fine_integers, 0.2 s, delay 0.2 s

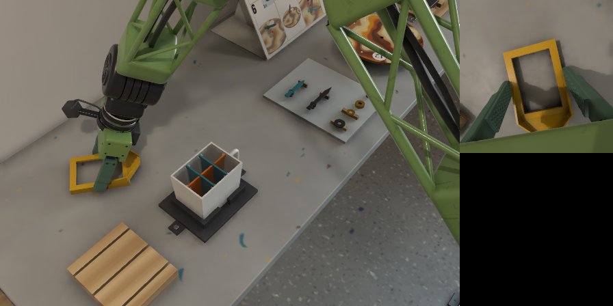R 873 157 16, 25 34 -91, 79 -61 0, 82. Camera 299 427 743, 42 -49 -76, -75 -66 0
87271,15746,1598,-25931,-12804,-5703,8192

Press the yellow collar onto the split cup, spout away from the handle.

87301,15781,4900,-26476,-12025,-5257,7209
